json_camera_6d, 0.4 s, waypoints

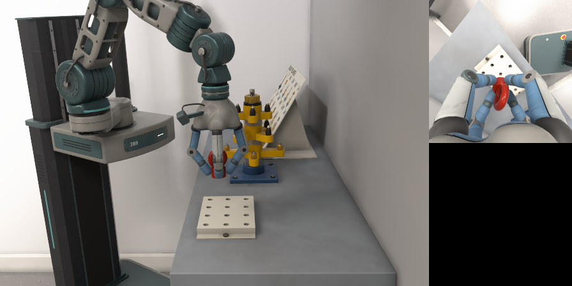R 9 55 987, 4 96 28, 0 -28 96, 28, tips 0 -24 156, 24 0 157, 0 23 157, -23 0 157. Base. Camera 482, -4 -96 -29
{"arm": {"position": [0.009, 0.055, 0.987], "rotation": [-0.999, 0.043, 0.013, 0.000, -0.283, 0.959], "gripper": 0.028, "thumb": [0.000, -0.024, 0.156], "index": [0.024, 0.000, 0.157], "middle": [0.000, 0.023, 0.157], "ring": [-0.023, 0.000, 0.157]}, "base": [0.000, 0.000, 0.000]}

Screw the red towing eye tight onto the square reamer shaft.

{"arm": {"position": [0.044, -0.045, 1.062], "rotation": [-0.906, 0.157, -0.393, -0.421, -0.243, 0.874], "gripper": 0.013, "thumb": [0.000, -0.012, 0.151], "index": [0.002, 0.000, 0.146], "middle": [0.000, 0.002, 0.146], "ring": [-0.003, 0.000, 0.147]}, "base": [0.000, 0.000, 0.000]}
